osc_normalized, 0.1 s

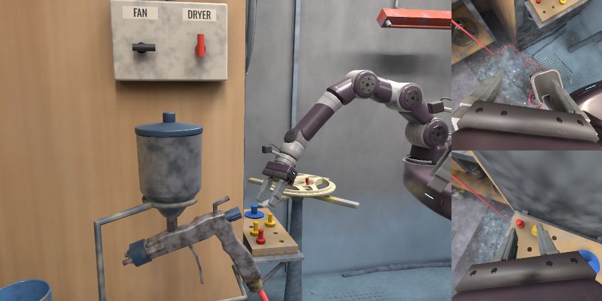R 607 57 121, 42 47 -78, 73 -69 -2, 40. L 244 317 271, 39 -20 -90, -44 -90 0, 94. Base. Camera 633 1087 473, 10 -98 -19, -100 -10 0

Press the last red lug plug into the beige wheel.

[0.036, 0.113, -0.014, 0.006, 0.003, 0.054, 0.14, 0.000, 0.000, 0.000, 0.000, 0.000, 0.000, -1.00, 0.000, 0.000, 0.000]
